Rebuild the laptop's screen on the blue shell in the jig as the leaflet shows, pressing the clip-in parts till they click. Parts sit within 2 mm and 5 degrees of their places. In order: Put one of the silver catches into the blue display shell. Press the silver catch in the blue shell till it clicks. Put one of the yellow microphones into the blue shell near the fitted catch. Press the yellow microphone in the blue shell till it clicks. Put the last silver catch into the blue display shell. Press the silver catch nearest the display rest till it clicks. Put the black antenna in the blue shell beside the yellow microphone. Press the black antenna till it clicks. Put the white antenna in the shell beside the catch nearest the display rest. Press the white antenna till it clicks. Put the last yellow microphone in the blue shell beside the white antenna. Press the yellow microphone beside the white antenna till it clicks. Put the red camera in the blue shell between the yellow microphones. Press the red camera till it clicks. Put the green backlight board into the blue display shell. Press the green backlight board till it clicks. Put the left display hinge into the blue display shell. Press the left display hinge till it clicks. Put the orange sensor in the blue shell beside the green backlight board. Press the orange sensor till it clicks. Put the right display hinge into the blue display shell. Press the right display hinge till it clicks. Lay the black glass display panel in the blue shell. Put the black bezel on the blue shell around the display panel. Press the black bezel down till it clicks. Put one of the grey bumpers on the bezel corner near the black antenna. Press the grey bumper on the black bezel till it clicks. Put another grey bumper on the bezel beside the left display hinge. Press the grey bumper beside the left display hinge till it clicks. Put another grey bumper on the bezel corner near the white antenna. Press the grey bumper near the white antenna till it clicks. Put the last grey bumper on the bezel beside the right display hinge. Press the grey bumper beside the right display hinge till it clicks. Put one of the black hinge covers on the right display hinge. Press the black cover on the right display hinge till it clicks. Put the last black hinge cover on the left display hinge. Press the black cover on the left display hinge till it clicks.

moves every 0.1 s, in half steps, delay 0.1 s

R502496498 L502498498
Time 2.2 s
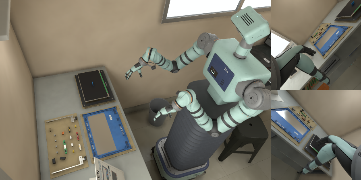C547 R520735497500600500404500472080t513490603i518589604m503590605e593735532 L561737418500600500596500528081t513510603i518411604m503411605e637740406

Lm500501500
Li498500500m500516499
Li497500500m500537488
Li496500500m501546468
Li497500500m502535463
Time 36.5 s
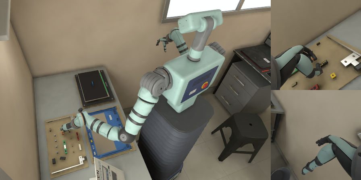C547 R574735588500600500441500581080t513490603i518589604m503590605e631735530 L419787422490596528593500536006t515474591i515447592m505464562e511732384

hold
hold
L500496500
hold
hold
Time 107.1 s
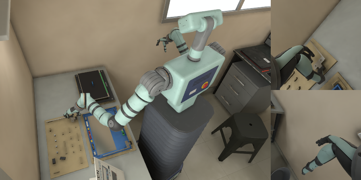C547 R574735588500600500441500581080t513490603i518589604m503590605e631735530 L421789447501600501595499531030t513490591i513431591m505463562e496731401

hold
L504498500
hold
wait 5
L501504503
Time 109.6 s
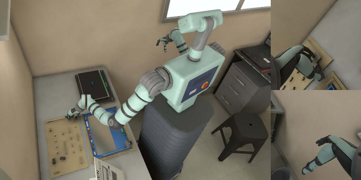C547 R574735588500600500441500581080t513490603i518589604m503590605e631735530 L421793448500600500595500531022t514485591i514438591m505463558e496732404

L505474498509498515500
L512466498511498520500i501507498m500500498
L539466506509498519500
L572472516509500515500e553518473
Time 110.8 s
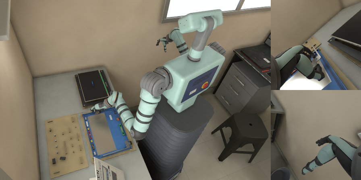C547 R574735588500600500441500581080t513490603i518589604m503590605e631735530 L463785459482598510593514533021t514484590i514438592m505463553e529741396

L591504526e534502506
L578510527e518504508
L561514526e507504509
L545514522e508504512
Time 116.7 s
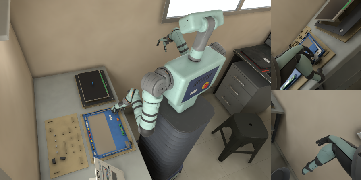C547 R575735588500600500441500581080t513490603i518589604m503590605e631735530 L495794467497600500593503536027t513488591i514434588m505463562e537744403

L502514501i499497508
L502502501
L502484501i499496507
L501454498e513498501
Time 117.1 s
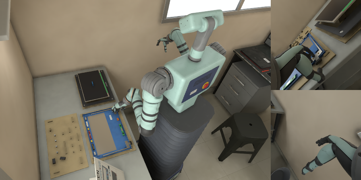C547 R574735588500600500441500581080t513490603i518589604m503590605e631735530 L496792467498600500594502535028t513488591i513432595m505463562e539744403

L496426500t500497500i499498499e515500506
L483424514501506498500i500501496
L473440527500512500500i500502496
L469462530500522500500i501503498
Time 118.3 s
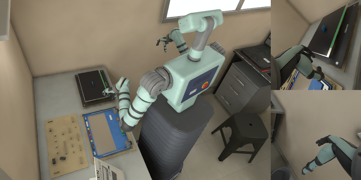C547 R574735588500600500441500581080t513490603i518589604m503590605e631735530 L476776486499600499598501479022t513485590i514437591m505463562e507738407

L459496539501536498500e431468507
L459496539502536501500t500501500i500499500e434466511
L459496539502536501500e440462513
L459496539501536498500e445462516
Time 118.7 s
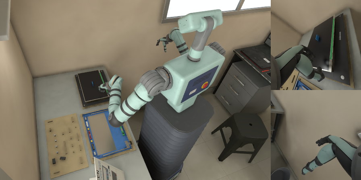C547 R574735588500600500441500581080t513490603i518589604m503590605e631735530 L468776494499600499590501456023t513485591i514436592m505463563e495733409

L461496540501536498500e450462520
L461498540502536501500e453464523
L460496542502536501500
L461496540501534498500
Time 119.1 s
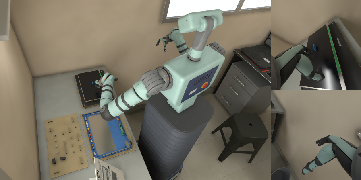C547 R574735588500600500441500581080t513490603i518589604m503590605e631735530 L459776504499600500575500433023t513485590i514436591m505463563e484724413

L461496540501534498500
L461496540500536500500
L463496536502534501500
L467496531502528501500
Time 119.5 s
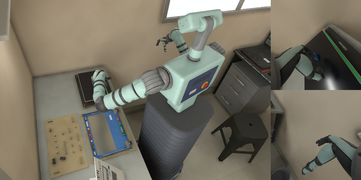C547 R574735588500600500441500581080t513490603i518589604m503590605e631735530 L449776514500600500552500414023t513485590i514436591m505463563e475715423

L474496524500522500500
L484496517500516500500
L491496511502510501500
L496496505502506501500
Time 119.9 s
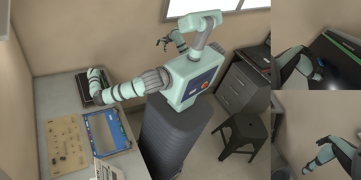C547 R574735588500600500441500581080t513490603i518589604m503590605e631735530 L444776518500600500541500409023t513485590i514436591m505463563e473712428

hold
hold
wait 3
L504496500
hold
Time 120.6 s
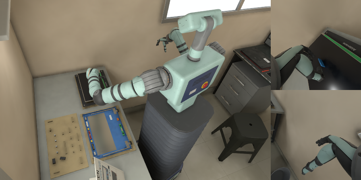C547 R574735588500600500441500581080t513490603i518589604m503590605e631735530 L444776518500600500539501408023t513485590i514436591m505463563e473712429

hold
hold
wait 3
L500506504500504500500
L499514508500508500500
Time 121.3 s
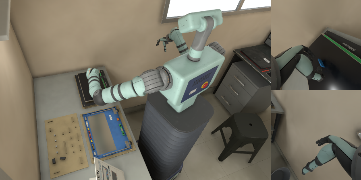C547 R574735588500600500441500581080t513490603i518589604m503590605e631735530 L444776519500600500539501408023t513485590i514436591m505463563e473712429

L499518506500506500500
L499520502t500498500i500503500
L500514500t501496500i501505500
L503506499t501496500
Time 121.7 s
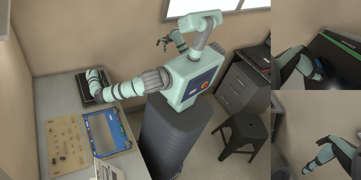C547 R574735588500600500441500581080t513490603i518589604m503590605e631735530 L443781520500600500536500407021t513484590i514438591m505463563e474713432

Li501505500
Lt500502500i500505500
Lt500502500i500501500
Lt500496499i500504498m500500499
Lt501489497i502508496m500500497
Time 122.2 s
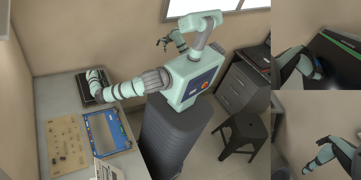C547 R574735588500600500441500581080t513490603i518589604m503590605e631735530 L443781520500600500536500407018t514484590i514443592m505463563e475713433

Lt501486496i502512494
Lm500500497
Lt501486495i502514494m500500497
hold
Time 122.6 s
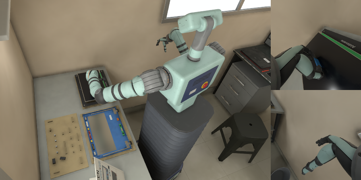C547 R574735588500600500441500581080t513490603i518589604m503590605e631735530 L443781520500600500536500407015t514481590i514443591m505463559e474713433

L501486498498502504500m500500497
L503474493
L512470472498500504500
L520474448m500500498
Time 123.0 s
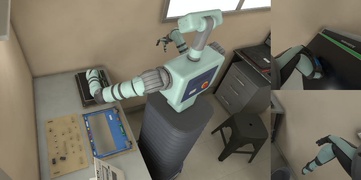C547 R574735588500600500441500581080t513490603i518589604m503590605e631735530 L444778519498600499535500406015t514480591i514443592m505463556e473712428

L528482425
L535490408502502501500
L536496402m500499498
L536496402
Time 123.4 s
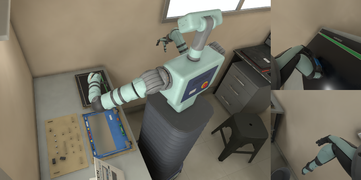C547 R574735588500600500441500581080t513490603i518589604m503590605e631735530 L449776504496600499535501406015t514480591i514443592m505463554e473711413

L536496402
L537496400
L537498400498500499500
L537498400
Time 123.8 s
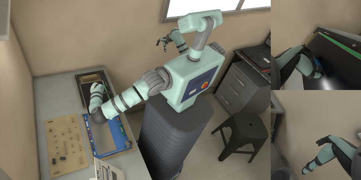C547 R574735588500600500441500581080t513490603i518589604m503590605e631735530 L456776483496600500534501406015t514480591i514443592m505462553e476706393

L537496400
L537498400
L536504402
L535510404
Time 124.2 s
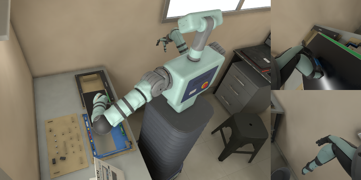C547 R574735588500600500441500581080t513490603i518589604m503590605e631735530 L464777458496600499534501406015t514480591i514443592m505462553e484695372

L536516407
L536518411
L532520420
L528520431
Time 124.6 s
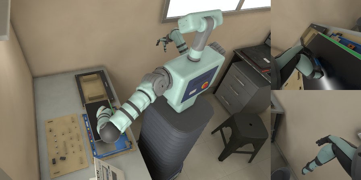C547 R574735588500600500441500581080t513490603i518589604m503590605e631735530 L471780440496600499534501406015t514480591i514443592m505462553e491691362

L524516445
L518510458
L513506471
L508502482
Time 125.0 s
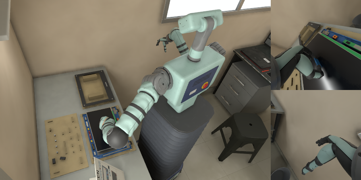C547 R574735588500600500441500581080t513490603i518589604m503590605e631735530 L476785427496600499534501406015t514480591i514443592m505462553e499689356

L506498492
hold
hold
hold
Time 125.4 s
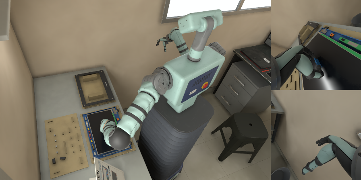C547 R574735588500600500441500581080t513490603i518589604m503590605e631735530 L477786425497600499534500406015t514480591i514443592m505462553e501689355

hold
hold
L501494503
hold
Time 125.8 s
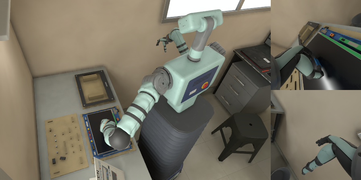C547 R574735588500600500441500581080t513490603i518589604m503590605e631735530 L477786425497600499534500406015t514480591i514443592m505462553e501689355

hold
hold
hold
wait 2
L499506502502500496500
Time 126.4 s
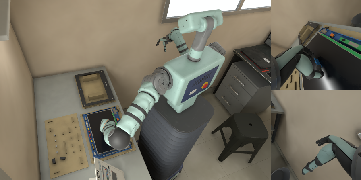C547 R574735588500600500441500581080t513490603i518589604m503590605e631735530 L477786425497600499534500406015t514480591i514443592m505462553e501689355

L497516503503502493500
L497512501502502494500
L500504500
L502500501
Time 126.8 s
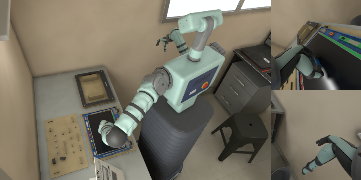C547 R574735588500600500441500581080t513490603i518589604m503590605e631735530 L476789425500600500534500406015t514480591i514443592m505462553e497690358

L504500502t500490496i502511495
L504500502t500497499i501504499
Lt500501500i500499500
Lt500502500
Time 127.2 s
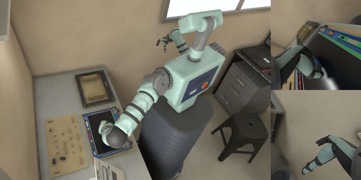C547 R574735588500600500441500581080t513490603i518589604m503590605e631735530 L476790425500600501534500406016t514481591i514442592m505462553e498691358

Lt500502500i500498500
Lt500503500i500498500
Lt499505499i499495499m500500501
Lt499504499m500501505
Lt500501500m500502506
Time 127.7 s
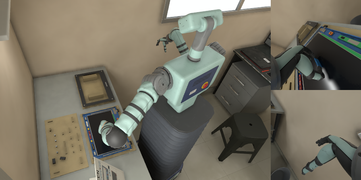C547 R574735588500600500441500581080t513490603i518589604m503590605e631735530 L476790426500600500534500406024t513486591i514437591m505463554e497691358

L502488501t500499500m500501506
L502472501t500499500i500498500m500500505
L498460519500498500500t499505500i499494500
L497456547501496498500
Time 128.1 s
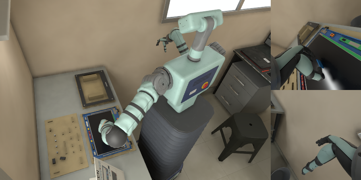C547 R574735588500600500441500581080t513490603i518589604m503590605e631735530 L476786426500600500534500406024t513486591i513435591m505464561e497689357

L497464558503486499500
L496480549503472499500i500499500m500500501
L496490549505466498500
L495494561505464498500
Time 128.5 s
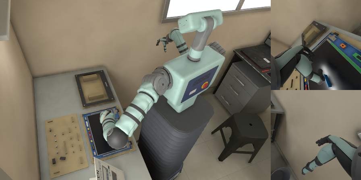C547 R574735588500600500441500581080t513490603i518589604m503590605e631735530 L475781437501600502547501412031t513491591i513430591m505464562e499692358

L494496574505464498500e534594532
L493496582505464498500e531598548
L492498584504464500500e534598563
L492498584503464499500
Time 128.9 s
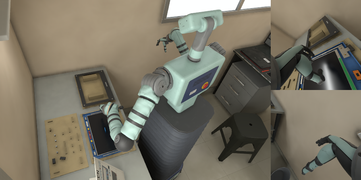C547 R574735588500600500441500581080t513490603i518589604m503590605e631735530 L473781454502600507570503428031t513491591i513430591m505464563e506712365

L493498582503464499500
L496496581504464500500
L496496581505464498500
L493496582505464498500
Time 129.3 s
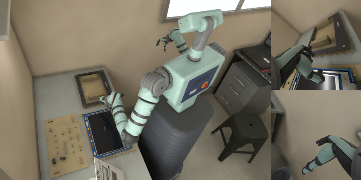C547 R574735588500600500441500581080t513490603i518589604m503590605e631735530 L472781472501599510587504451031t513491591i513430591m505464563e514732383

L493496582504464500500
L493496582504464500500e524536611
L494496580504464500500e516524609
L494496580505464498500e501510603
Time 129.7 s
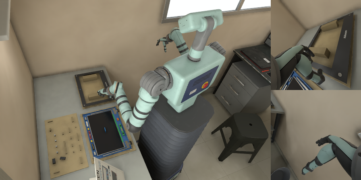C547 R574735588500600500441500581080t513490603i518589604m503590605e631735530 L470781491500599514597504477031t513491591i513430591m505464563e520743407

L494496580505464498500e484498598
L494496580504466500500e474488596
L494496580504466500500e473482597
L493496582505464498500e472472599
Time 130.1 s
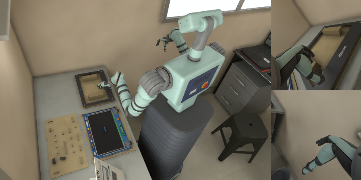C547 R574735588500600500441500581080t513490603i518589604m503590605e631735530 L468781510497599517600502504031t513491591i513430591m505464563e518743429

L494496574505464498500e474466596
L495496563505464498500e480462587
L495504552503472497500
L495516541503484499500
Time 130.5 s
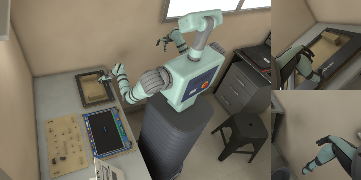C547 R574735588500600500441500581080t513490603i518589604m503590605e631735530 L466781526494598518595500530031t513491591i513430591m505464563e513736450

L500524526
L499524508502498501500
L499514497
L500504496
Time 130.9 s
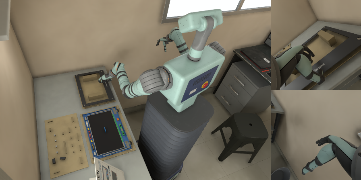C547 R574735588500600500441500581080t513490603i518589604m503590605e631735530 L466786531493598519594500535031t513491591i513430591m505464563e512731460

hold
hold
hold
hold
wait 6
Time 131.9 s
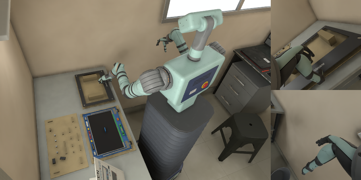C547 R574735588500600500441500581080t513490603i518589604m503590605e631735530 L466787530493598519594500535031t513491591i513430591m505464563e512731459

L508508492
L513518490
L510520491
L505518493
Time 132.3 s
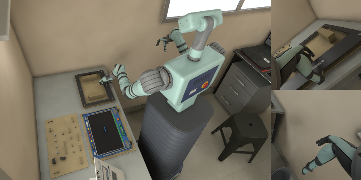C547 R574735588500600500441500581080t513490603i518589604m503590605e631735530 L467790529493598519594500535031t513491591i513430591m505464563e513732459

L503510497
L501504498
L501500498
L501498498
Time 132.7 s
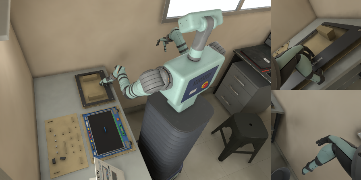C547 R574735588500600500441500581080t513490603i518589604m503590605e631735530 L468792529493598519594500535031t513491591i513430591m505464563e513731459

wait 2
Lt501495500i501505500
hold
Li501505500
Lt500496500i500505500
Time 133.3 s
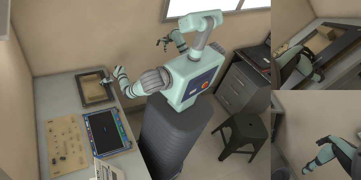C547 R574735588500600500441500581080t513490603i518589604m503590605e631735530 L468792529493598519594500535025t513487591i514435592m505464563e513731459

Lt500499499i500502499
Lt500494498i500506498m500500498
Lt501490498i502510497m500500497
Lt501490498
Lt501489498i502511497m500500497
hold
Lm500500497
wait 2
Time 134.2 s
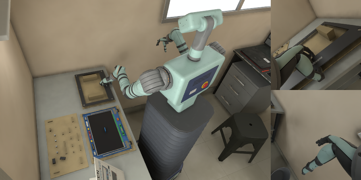C547 R574735588500600500441500581080t513490603i518589604m503590605e631735530 L468792529493598519594500535023t513486591i514437591m505464557e513731459

L501488498m500500497
L501478498
L501466498
L500458496
